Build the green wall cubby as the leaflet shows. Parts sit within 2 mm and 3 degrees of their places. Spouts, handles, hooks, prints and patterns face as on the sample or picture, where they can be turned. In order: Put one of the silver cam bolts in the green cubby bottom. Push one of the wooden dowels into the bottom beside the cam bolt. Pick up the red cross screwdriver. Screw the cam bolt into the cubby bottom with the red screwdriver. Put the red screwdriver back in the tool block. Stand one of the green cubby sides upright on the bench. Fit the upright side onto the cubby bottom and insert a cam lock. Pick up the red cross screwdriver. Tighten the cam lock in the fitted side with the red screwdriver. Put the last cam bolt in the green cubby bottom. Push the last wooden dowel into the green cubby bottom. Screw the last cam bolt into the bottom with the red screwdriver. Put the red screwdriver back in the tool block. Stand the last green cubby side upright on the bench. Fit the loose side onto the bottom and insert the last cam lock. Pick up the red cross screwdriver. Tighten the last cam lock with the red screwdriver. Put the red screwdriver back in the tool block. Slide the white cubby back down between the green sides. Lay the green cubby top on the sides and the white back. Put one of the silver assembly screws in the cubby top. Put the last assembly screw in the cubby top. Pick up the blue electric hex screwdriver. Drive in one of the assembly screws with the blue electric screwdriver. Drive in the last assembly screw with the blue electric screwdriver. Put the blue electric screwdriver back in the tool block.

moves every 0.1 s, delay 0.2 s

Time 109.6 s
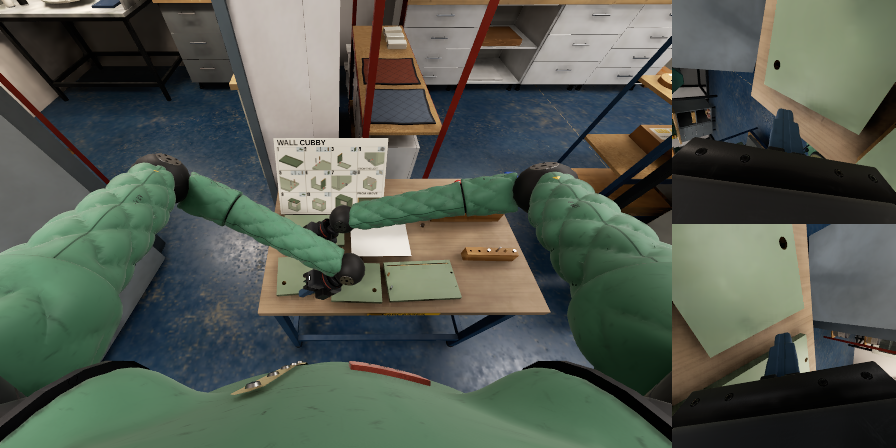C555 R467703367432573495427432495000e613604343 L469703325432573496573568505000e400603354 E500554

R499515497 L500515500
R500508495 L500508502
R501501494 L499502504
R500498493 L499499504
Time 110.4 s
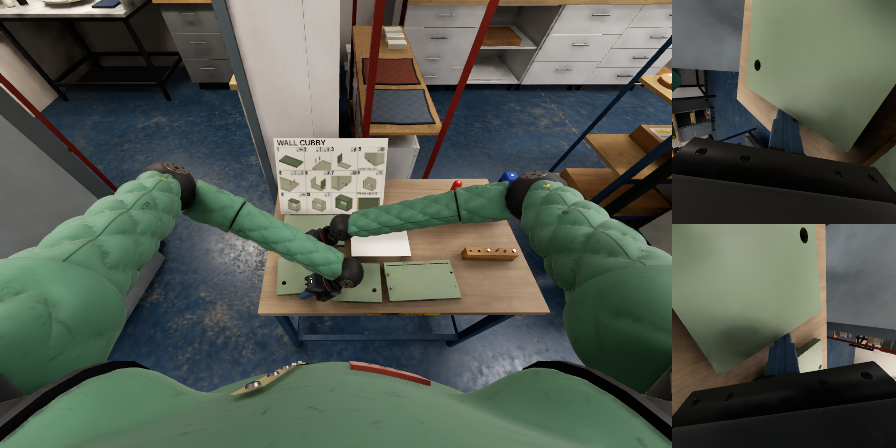C555 R467711366432573496427432495000e611608342 L470711326432573495573568505000e401608352 E500554

R499495492499499499500 L499495504501500499500
R499491492499499497500 L499491504501500497500
R499486492499499493500 L499485504502501494500e487485503
R499482491500498490500 L499482504503501490500e480481502
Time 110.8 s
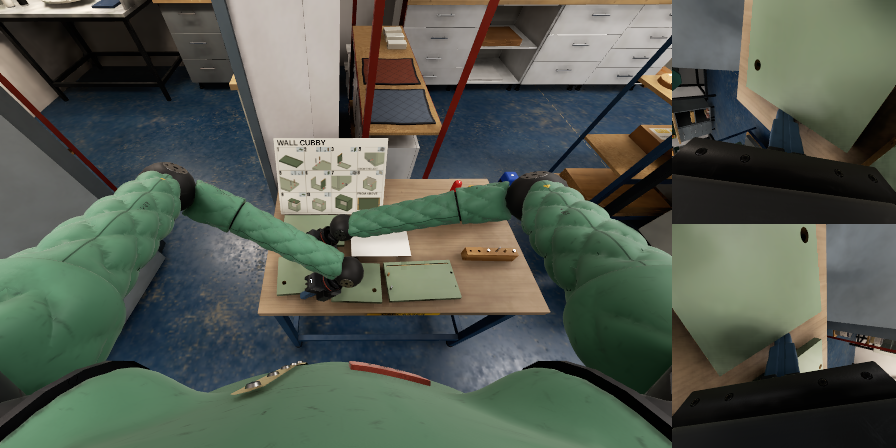C555 R467710366433574497426433495000e611607342 L470710326433574494574567505000e399607352 E500554

R498482492500498487500 L499482504503500487500
R498485492500499484500 L498485504503500485500
R498488492500499483500e473477521 L498487504503500483500
R499490492500499482500 L499488504503500483500
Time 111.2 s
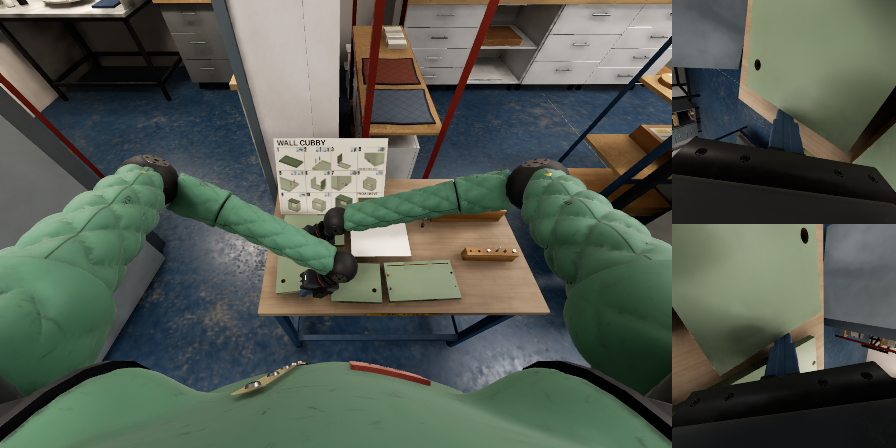C555 R467704366445584498417445494000e606600348 L470704326446584495584555506000e388601351 E500554

R500490492500499481500 L500489505503500482500
R500490493500499481500 L500490505503501482500e461488483
R500491492500499481500 L499490504503501482500e461487481
R500491492500499481500 L500490504503500482500e461489479
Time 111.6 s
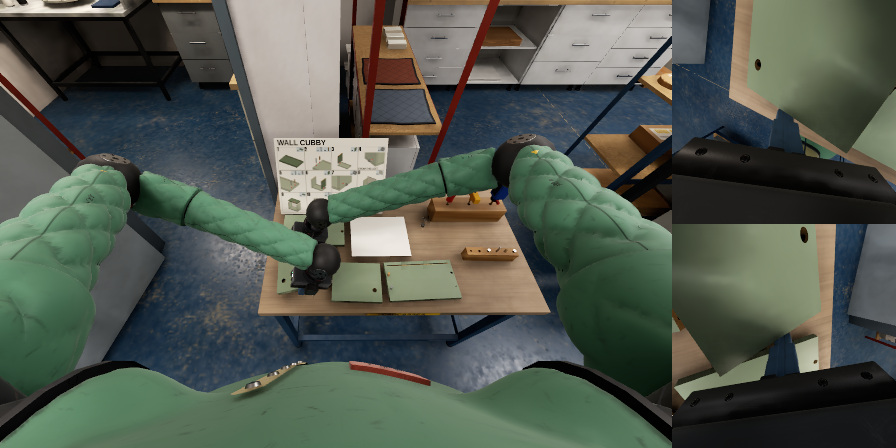C555 R467700365469595500405469494000e595590356 L470700326469595496595531507000e372596344 E500554

R501491493500500481500 L501490505504499481500e461490476
R501491493500500482500 L501491505504500481500
R501491493500500481500 L501490505503500482500
R501492493500500481500 L500490504503500482500
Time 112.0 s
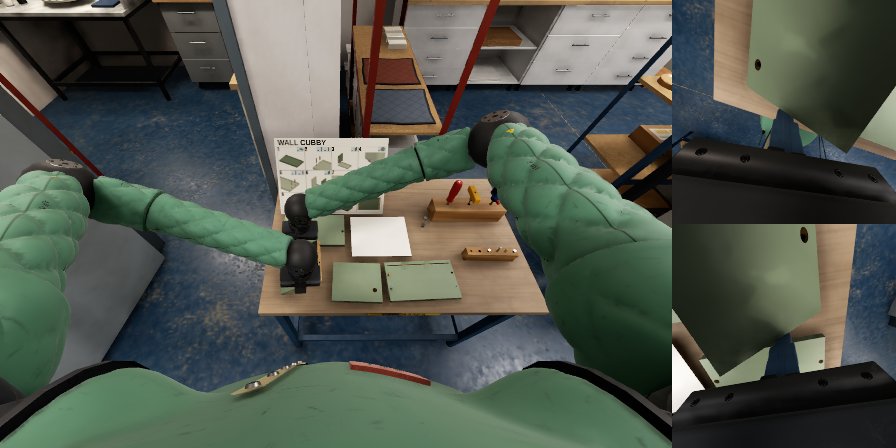C555 R468697365492600501400493493000e583583361 L470697326493600498599508507000e360593337 E500554

R500491493500500481500 L501490505504500482500
R501490493500500481500 L501491505504499481500
R501491493500500482500 L501491504503499481500e472492471
R501490493500500481500 L500490505503499481500e474490472
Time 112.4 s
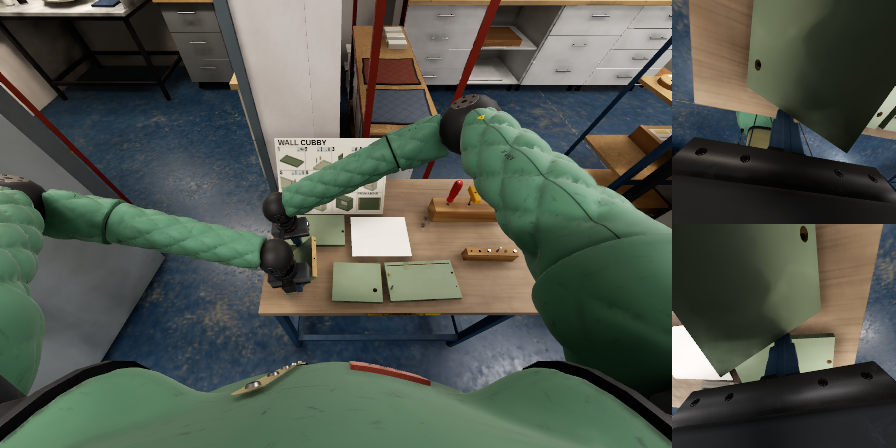C555 R468694365520598503402520494000e567577365 L470694326520598500598480506000e344592324 E500554

R501491493500500481500 L501490505503500482500
R501491493500500481500e455500496 L501490505504500482500
R500492493500500482500e456500495 L501491505504499482500
R500493493500500483500 L500492505503499483500
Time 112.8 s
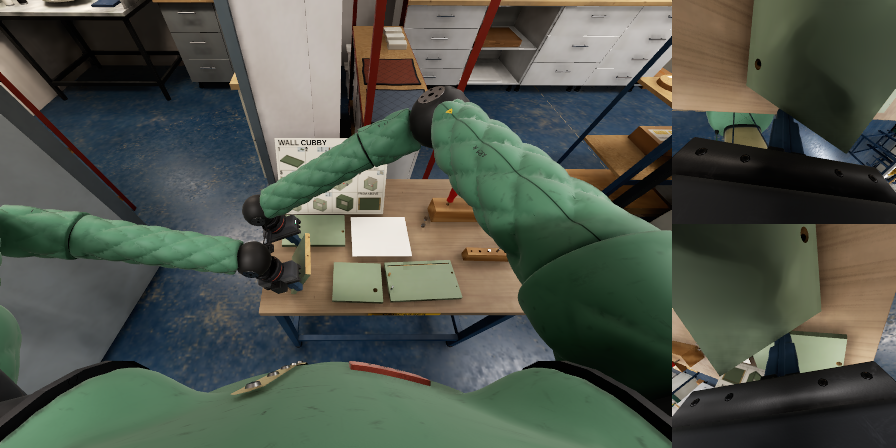C555 R469691366548587505413549495000e546573366 L471691326548587501587452506000e331589310 E500554

R500494493500501485500 L500494505503499485500
R501496494499501487500 L500496506503499487500
R501501493499501491500 L500500505502498491500
R501504493499501494500 L501503505502498494500
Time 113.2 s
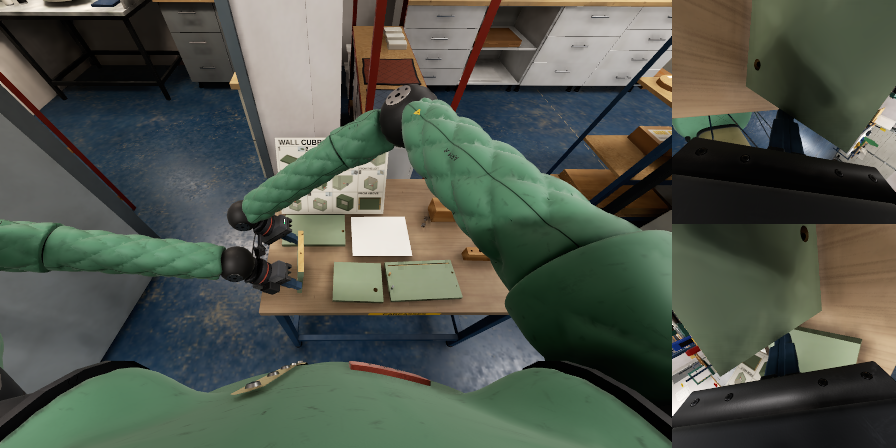C555 R469688366567574506426568496000e534573364 L471689326568574503573432505000e327587303 E500554

R501507493 L501506505
R501508493 L501507505
R501506493499501499500 L501505505
R500503493 L501502505
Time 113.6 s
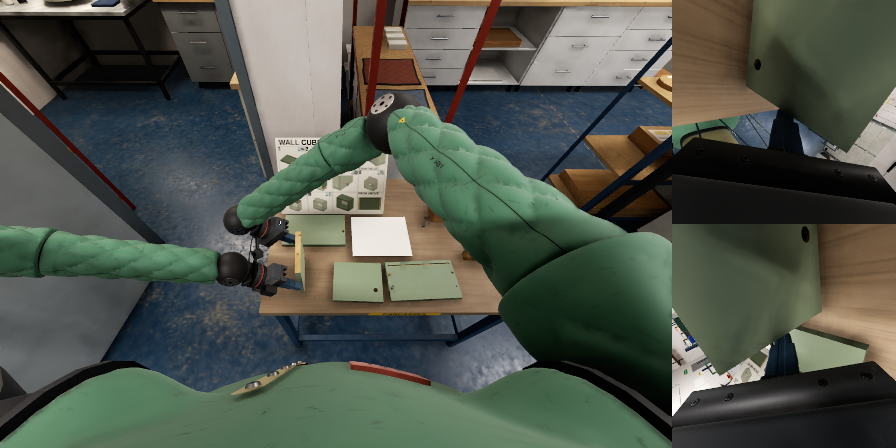C555 R469690366572569506432573496000e530576363 L471691326573568504568427505000e327587303 E500554

hold
hold
hold
R501501494 L502500503
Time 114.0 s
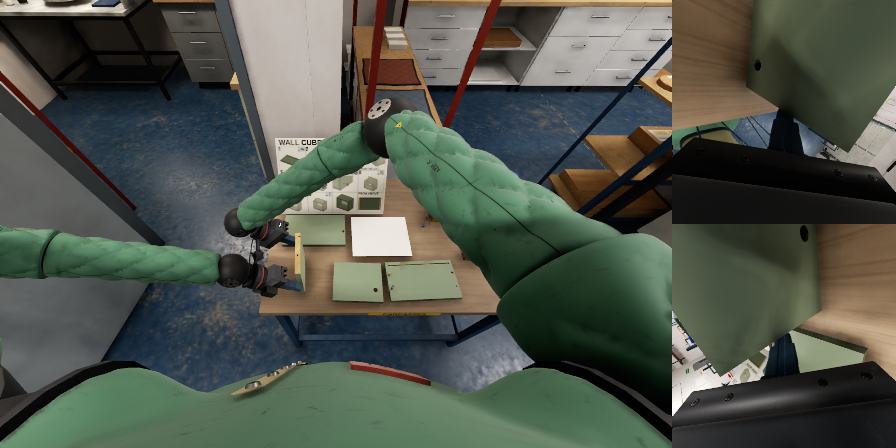C555 R469692366573568506432573496000e529577362 L471692326573568504568427505000e327588303 E500554

R501501496 L502500502
R501500500 L502500498
R501497504 L502498493
R500486508 L502487489e497492499
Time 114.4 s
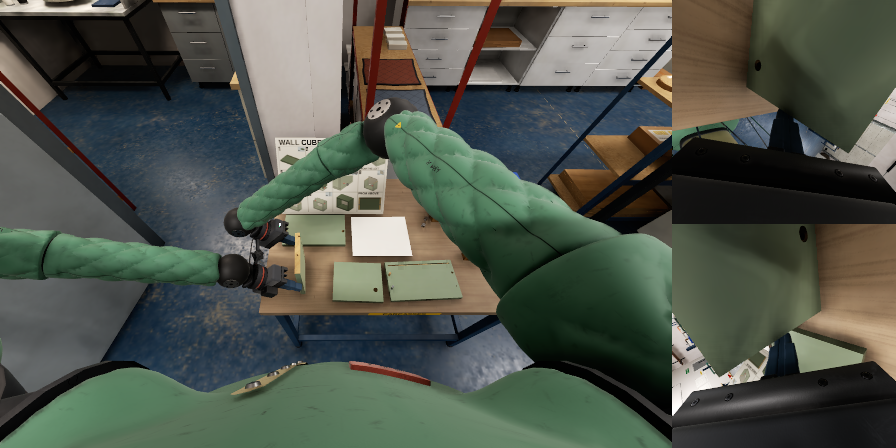C555 R468692366573568506432573496000e529578362 L471692326573568505568427505000e326589302 E500554

R502474509 L502475489e495486498
R511469510500500502500 L503471490
R524474509501501505510e527477510 L503476491
R542484512502502508508e546479511 L503483495
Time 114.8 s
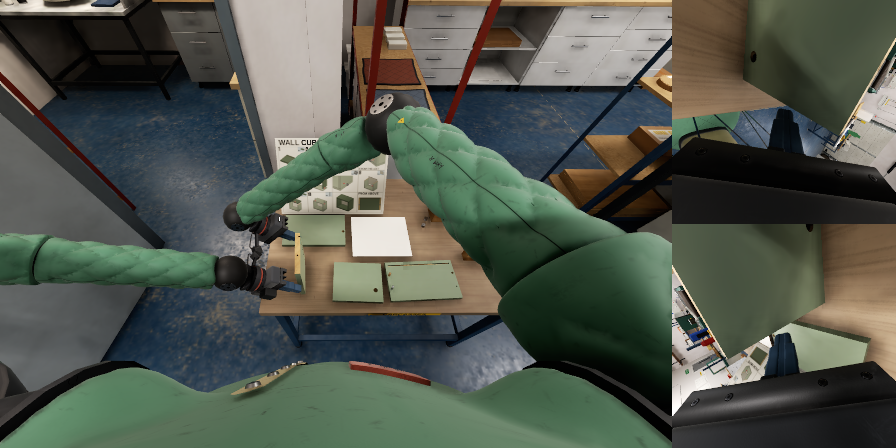C555 R469688369573568505432573496000e531574363 L471688323573568505568427505000e324588298 E500554

R556495514501503511510e564487509 L503491497
R564500515501504512500e572489506 L503496498
R563501514502504512509e569489502
R562500513502503511500 L501499498
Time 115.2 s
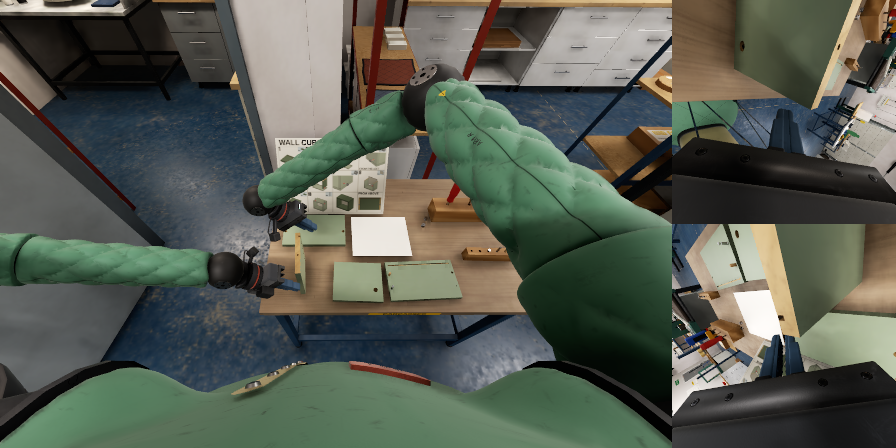C555 R488682375563577504423563499006e560563368 L472681322573568505568427505000e323586297 E500554

R561500513501503511504
R562500513501504512500
R563500513501504512504e574494482
R562500514500504512500e568492479
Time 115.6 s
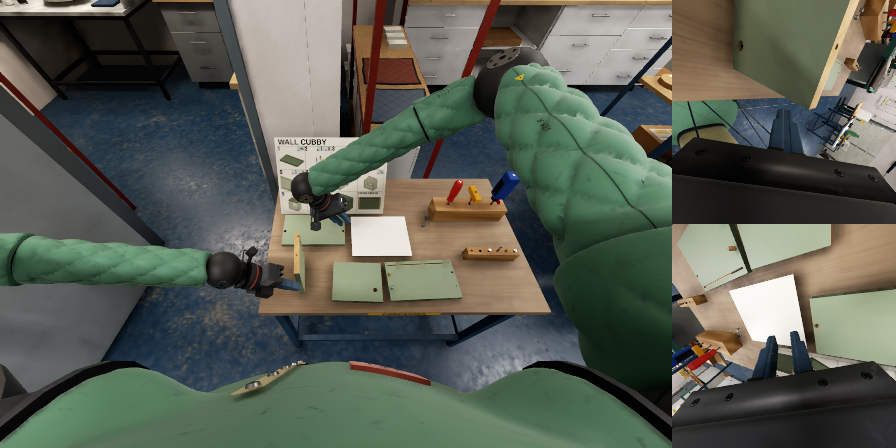C555 R511681380551586504414551504019e583558366 L471680321573568505568427505000e321585296 E500554

R562500514500504512504
R561500514501504511500
R561499514501504511505
R560500513500504512500e554500467
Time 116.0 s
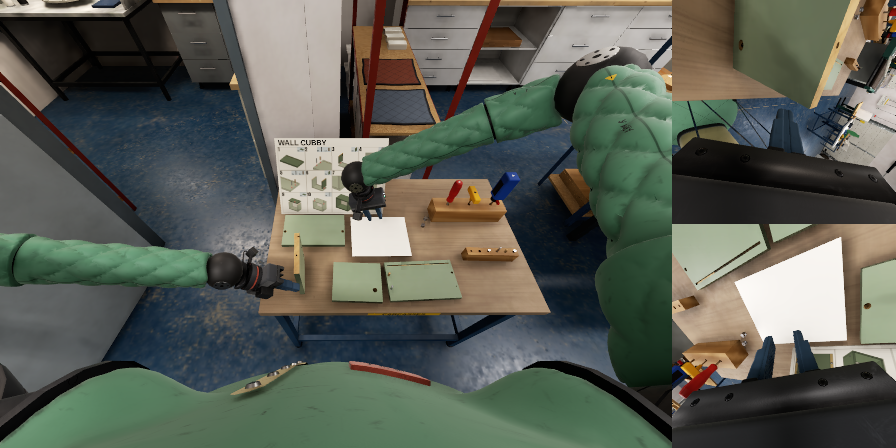C555 R537682386535594502407534510027e616555355 L470680321573568505568427505000e321585296 E500554

R562501513500504512503e553505463
R556505512500503511500e551520459
R554512511500504511500
R543524509500504509500
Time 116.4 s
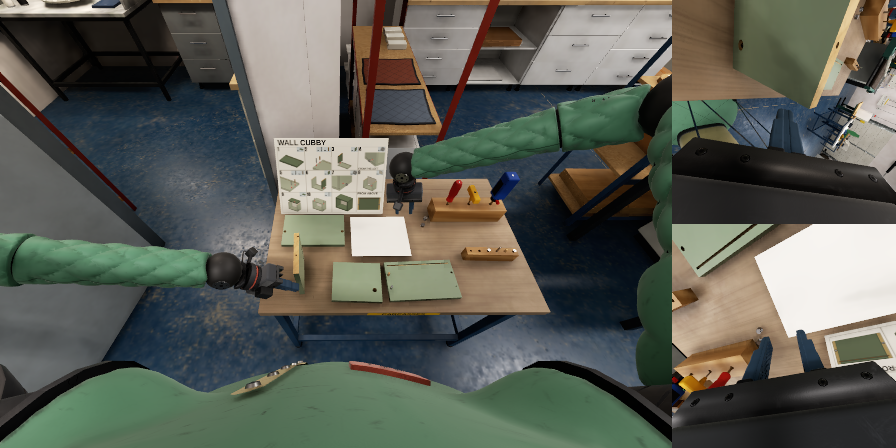C555 R566683393516599501403516517035e648557333 L470680322573568505568427505000e320585296 E500554

R533533508500503507500
R520536504500502506500
R512531503500501504500
R506519501500500502500e493512504
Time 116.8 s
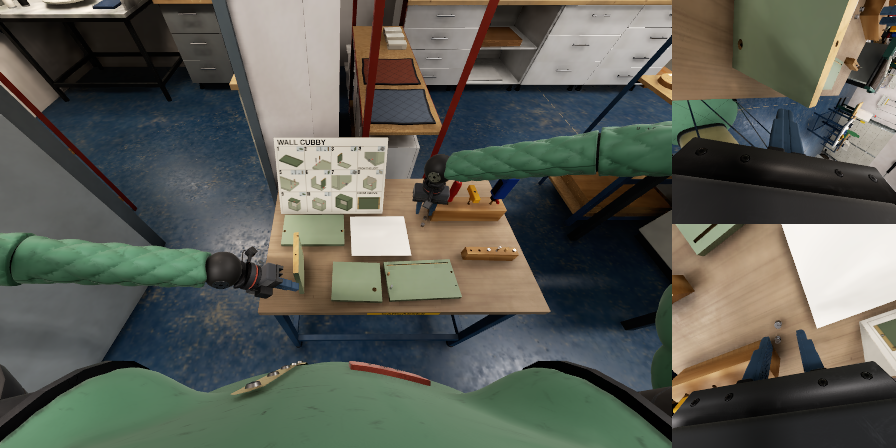C555 R583694397503600500402503521035e655565325 L470680322573568505568427505000e320584297 E500554

R503508500
hold
hold
hold
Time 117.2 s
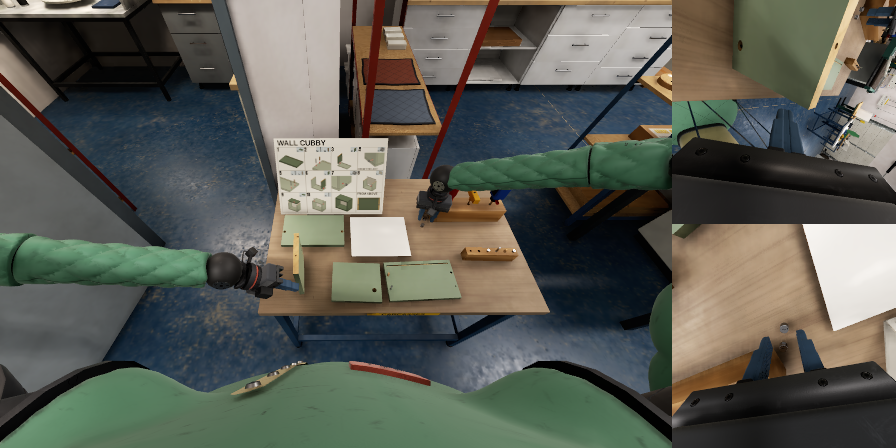C555 R586703397500600500402500522035e655569324 L470681322573568505568427505000e320585296 E500554

hold
hold
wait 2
R500501498
R500504499
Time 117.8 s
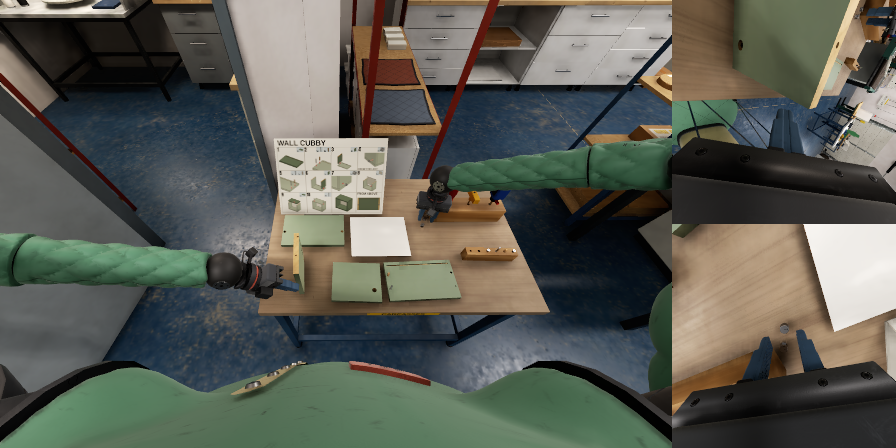C555 R586703397500600500402500522035e655569325 L470681322573568505568427505000e320585296 E500554

R500508499500501500500
R500511500
R500514500
R501514499
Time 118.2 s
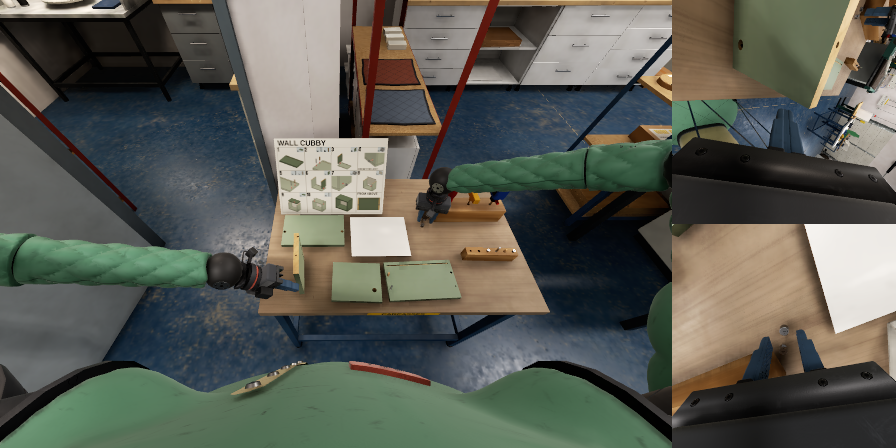C555 R586706397500600500403500523035e654571326 L470681322573568505568427505000e320585297 E500554

R501510498
R500504499
R500501499
hold
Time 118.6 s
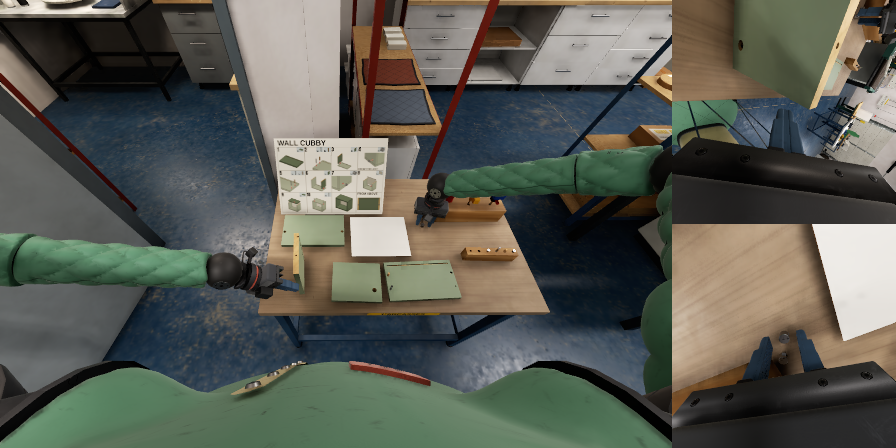C555 R586711397500600500403500523035e652574326 L470681322573568505568427505000e320585296 E500554

R500499499500500501465
hold
hold
hold
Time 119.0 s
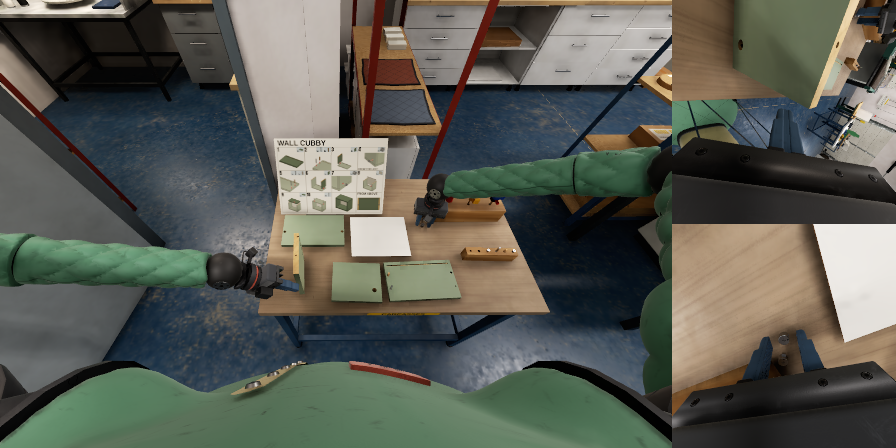C555 R586712397500600500403500523035e652574326 L470681322573568505568427505000e320585296 E500554

hold
hold
hold
hold
R500498499 L501495499504505502500
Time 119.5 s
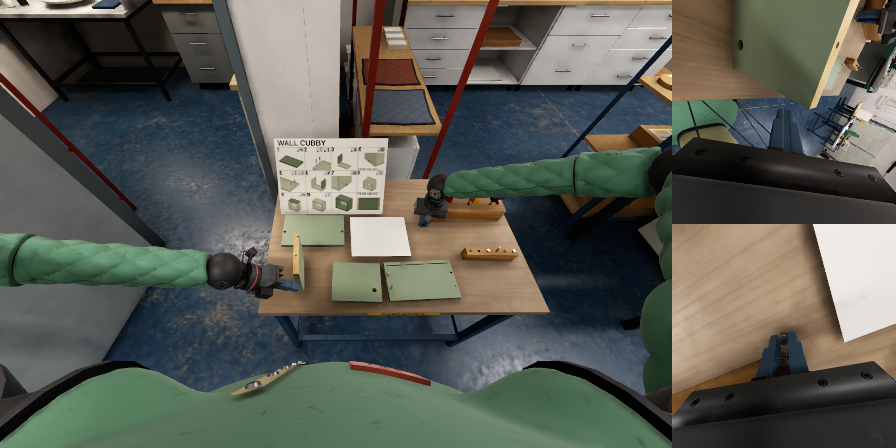C555 R586712397499600500403500523012e652575326 L470681322573568505568427505000e320585296 E500554

R500497499 L500489501510510504500
R500496499 L500480503517518508500
R501494499 L500475504523526512500
R501491499 L500470506526532513500e507477522
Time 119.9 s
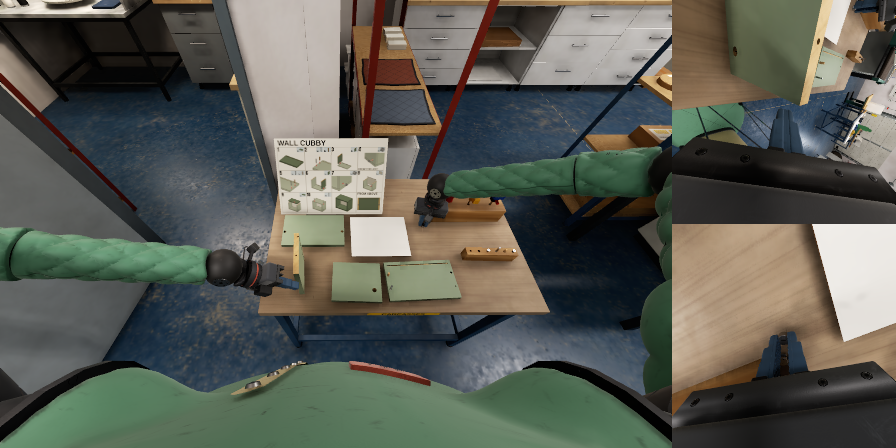C555 R586711397500600500403500523012e653574326 L470676322569572505572432484000e321580300 E500554

R501489499e497495504 L499469506526535513510e505479518
R500488499 L499470505525537513506
R500489499 L499471508524540514510
R500494498 L499477510522541514500
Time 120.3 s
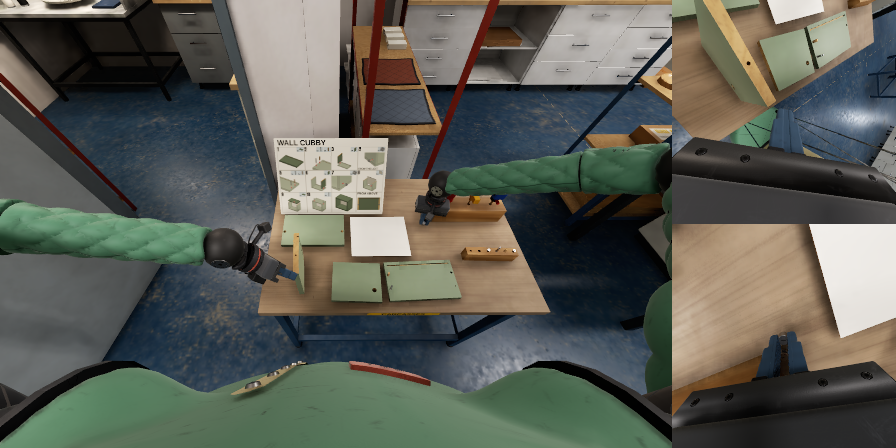C555 R586707397500600500403500523012e654571326 L469663325557582503558462428008e323569308 E500554

L500480512522542514512
L500486513521543514500e525471535
L499492515519543514512e526476533
L499498516516544513500e533470537
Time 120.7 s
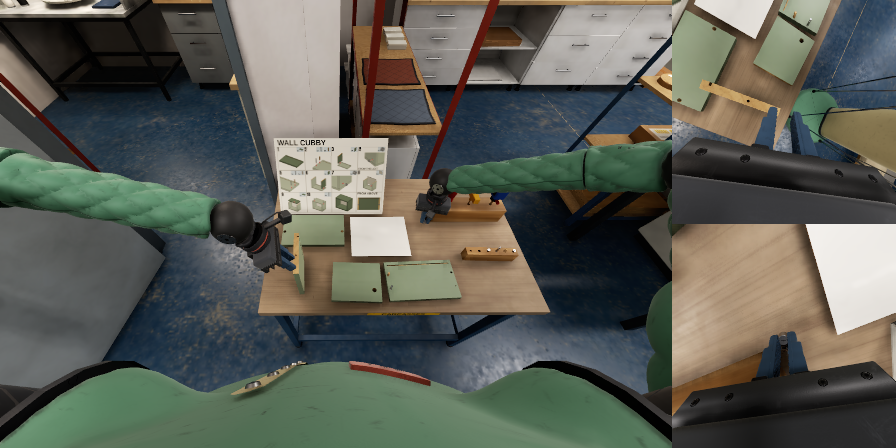C555 R586706397499600500403500523012e654570325 L469655331540592501505499400020e332554322 E500554

L499501516513545513507e535473536
L499506516511547513500e530492529
L498512515509547513500e523511522
L497516514507546513500e525511523
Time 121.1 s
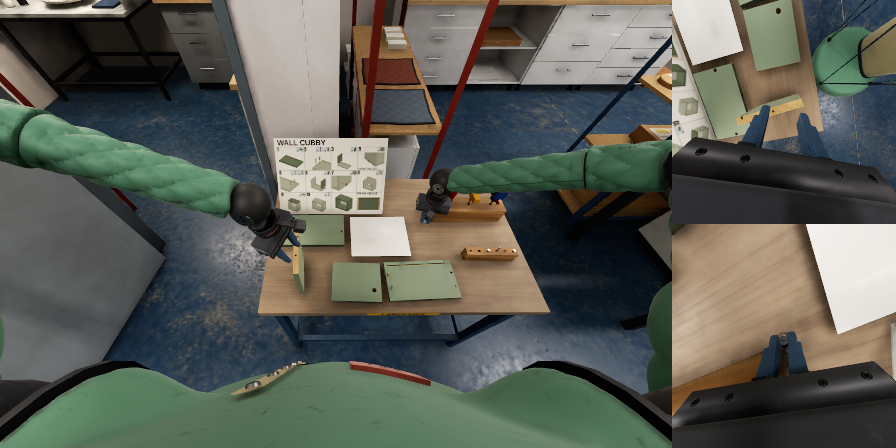C555 R586706397499600500403499523012e654570325 L468656338522598500440514421039e344545335 E500554

L497519512506544512500e530506525
R499499499 L498519509504537509500e524510519
Re495506504 L499515507501529507500e519508515
L498509504500519505500
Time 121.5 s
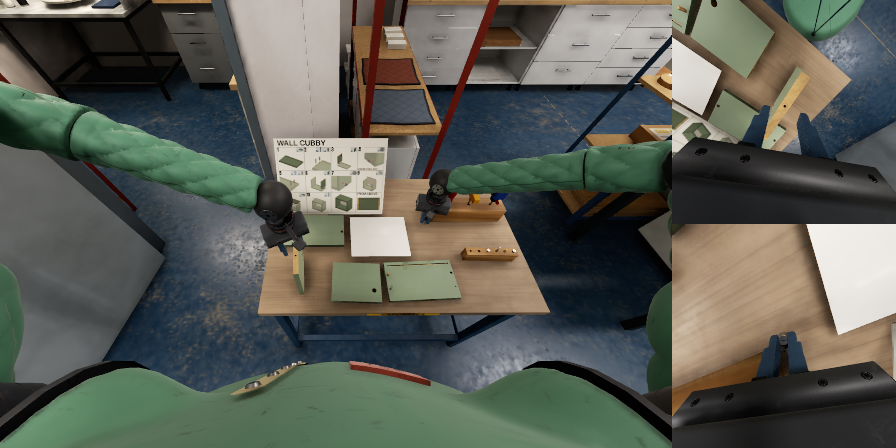C555 R586706397499600500403499523012e654570325 L468663344506600500405506469039e352548342 E500554

L499504501501510503500
L499502499
hold
hold
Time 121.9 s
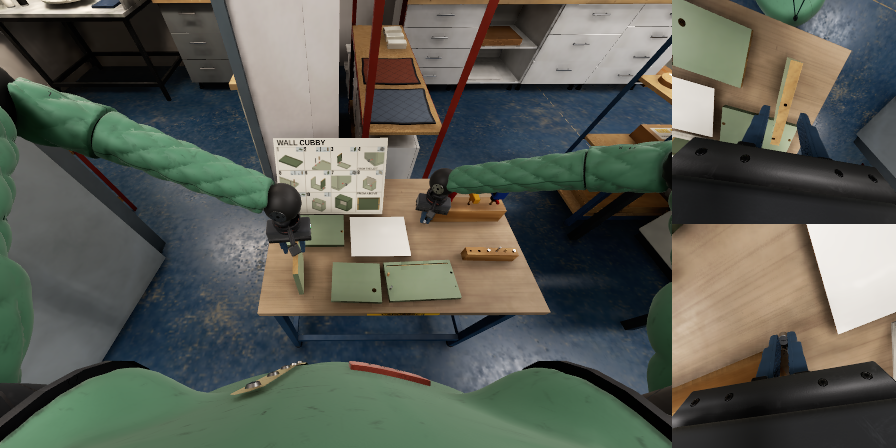C555 R586706397499600500403499523012e654570324 L468667345500600500400500493039e358549346 E500554

hold
L499499499
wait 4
L498499499
R499497499 L497499499
hold
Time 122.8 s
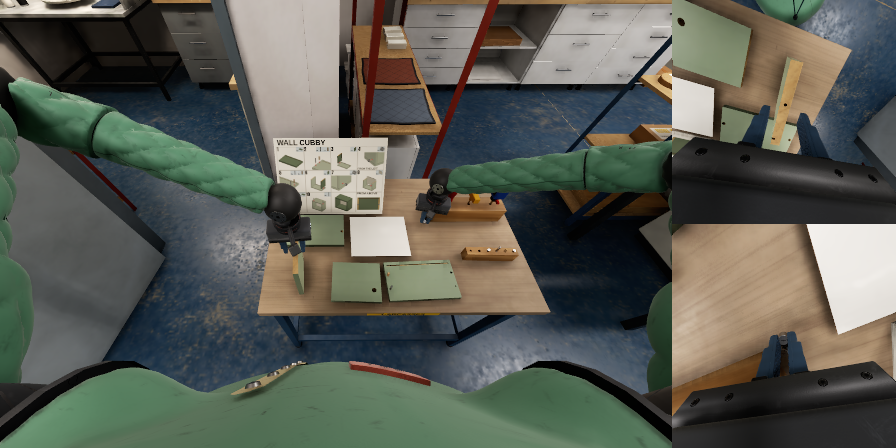C555 R586706397499600500403499523012e654570324 L468667345500600500400500493039e358549347 E500554

R499498499
hold
hold
L500502499
L500507499
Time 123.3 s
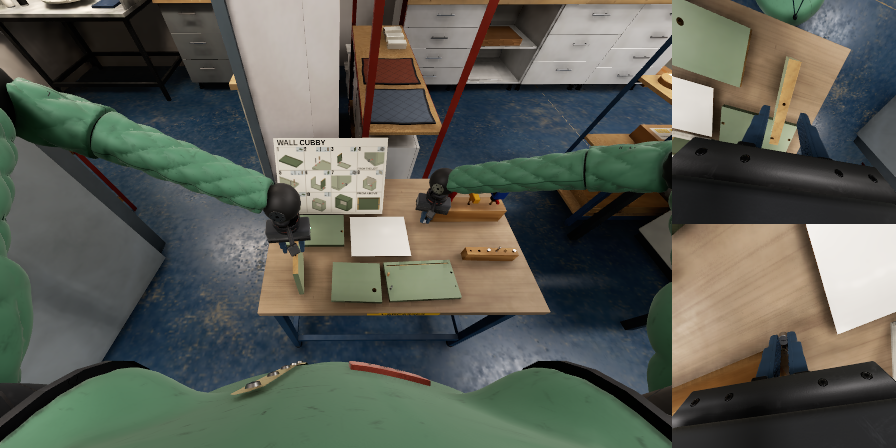C555 R586706397499600500403499523012e654570324 L467667346500600500400500493039e358549346 E500554

L499515499
L499523499e502523501
L500526500500501499500e497534496
L499523500e499530496
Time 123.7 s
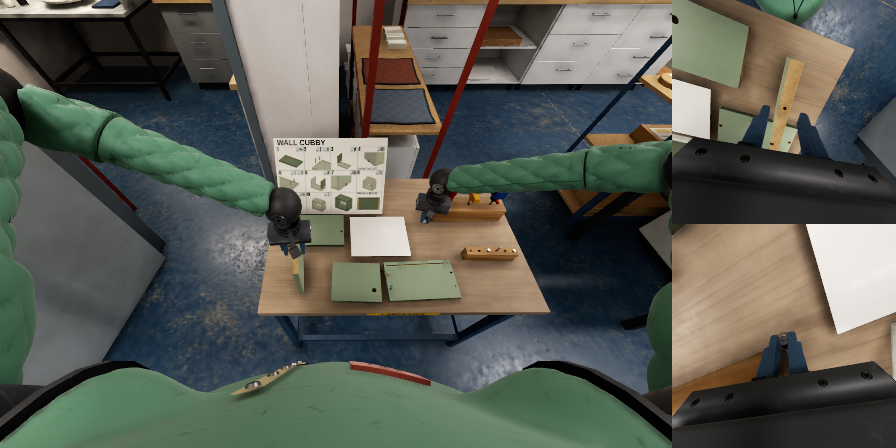C555 R586706397499600500403499523012e654570324 L467672346500600500400500493039e359551347 E500554

L498516499500500500500e503517500
L500508499
hold
hold
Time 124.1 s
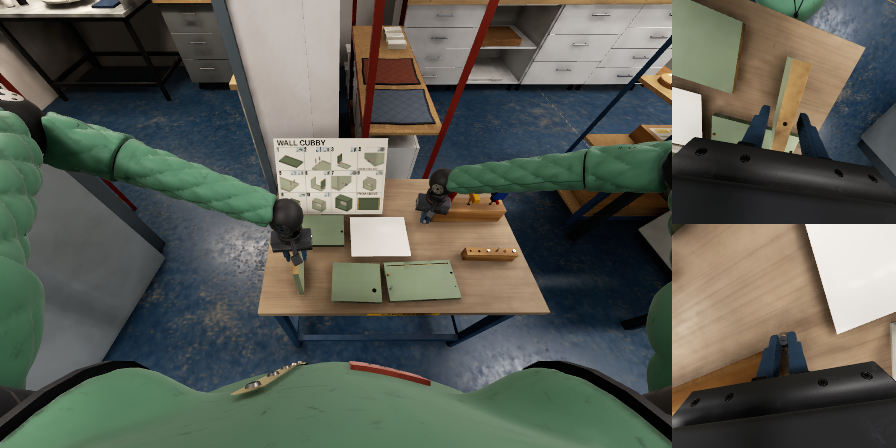C555 R586706397499600500403500523012e654571324 L468682346500600500400500494039e359563346 E500554

L499499498500500500461
hold
hold
hold
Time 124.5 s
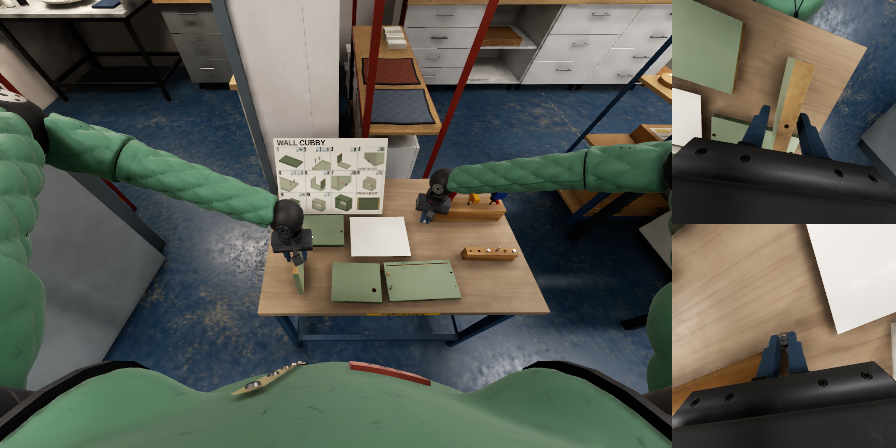C555 R586706397499600500403499523012e654570324 L467682346500600500400500494029e358563346 E500554

hold
hold
R499491499 L499495499
R499481499 L499489499
R499465499 L499478499
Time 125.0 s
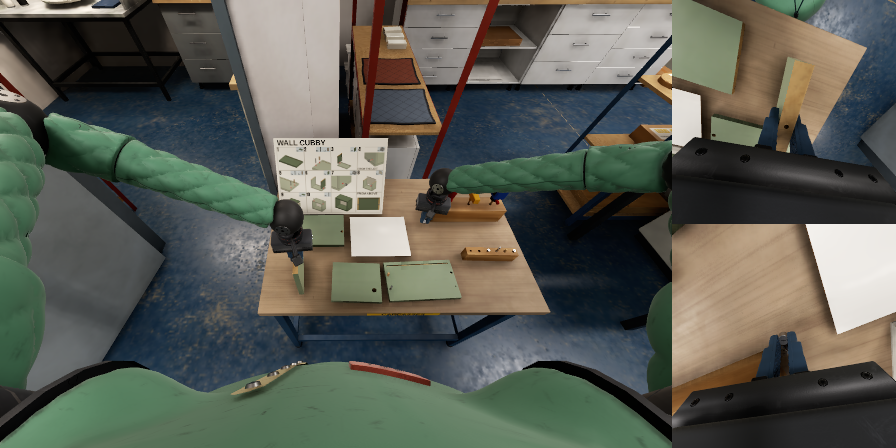C555 R586706397499600500403499523012e654570324 L467682346500600500400500494016e358563346 E500554

R499452498e507478497 L499467499
R499443498e508473496 L500453499
R499441498e508476494 L499445498
R499440499e508476493 L499440499
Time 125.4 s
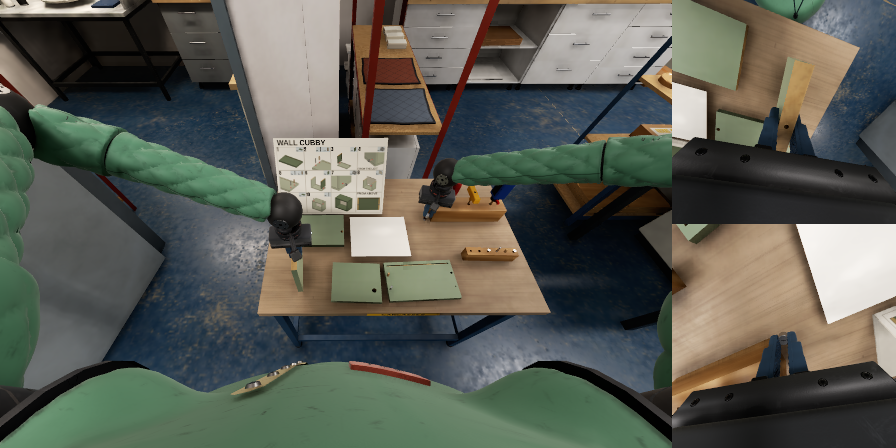C555 R586689397499600500403499523012e659560320 L467671346500600500400500494016e355555344 E500554

R499445499 L499442499
R499454499 L500444499e493468493
R499463500 L499445500e495467493
R499478499 L499454500e497473494
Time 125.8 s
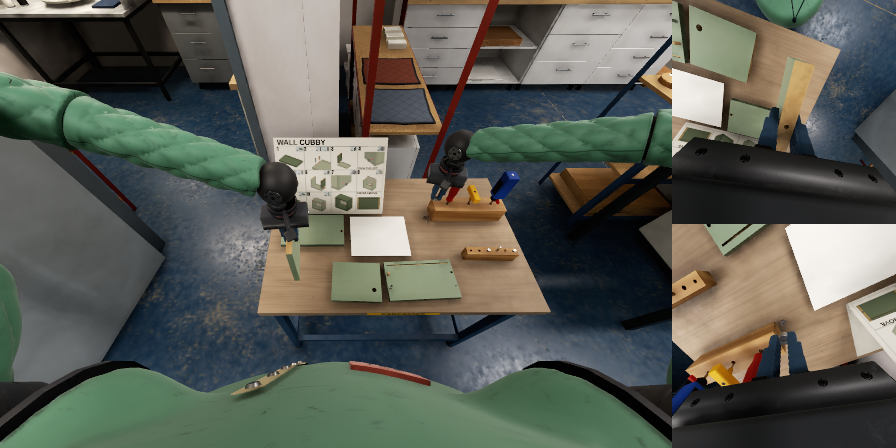C555 R586665397499600500403499523012e664549315 L467646346500600500400500494016e351540341 E500554

R499489499 L499468499
L500480499
L499489499
hold
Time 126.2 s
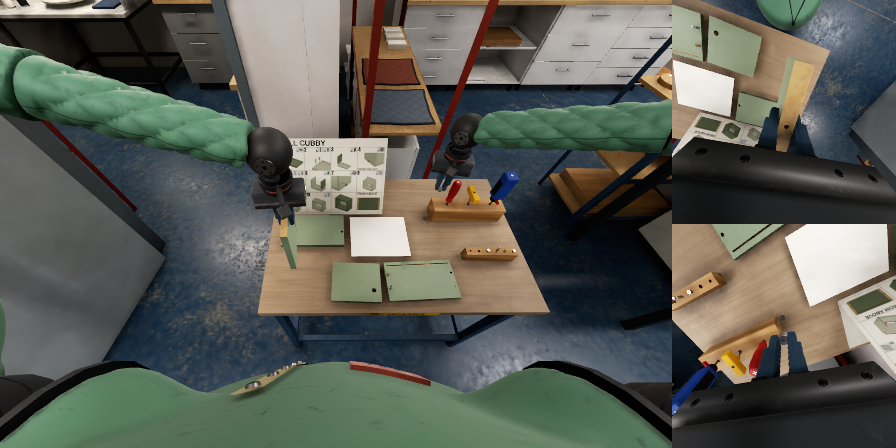C555 R586658397499600500403499523012e665548314 L467631346500600500400500494016e349532339 E500554

hold
hold
B500498500
B500491500
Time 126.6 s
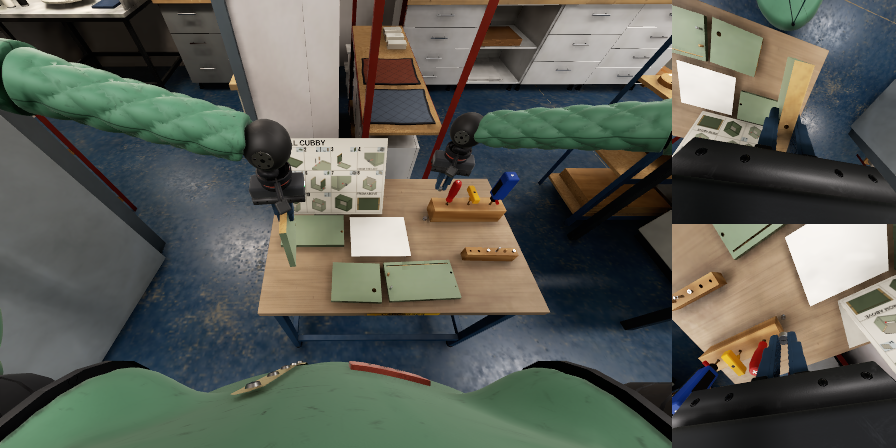C555 R586658397499600500403499523012e665548314 L467628346500600500400500494016e349531338 E500554

B500481501
B500472501
B499464500
B499457500
